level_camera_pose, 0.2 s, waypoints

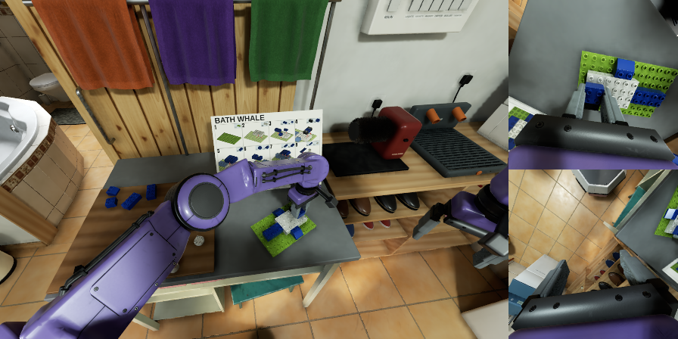R 398 402 190, 0 100 0, -82 0 57, 94. L 155 593 403, 0 100 0, -82 0 -57, 30. Base. Camera 640, 0 70 72, 100 0 0
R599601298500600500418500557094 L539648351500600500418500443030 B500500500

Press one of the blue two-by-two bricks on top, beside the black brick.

L539649351500600500418500443000
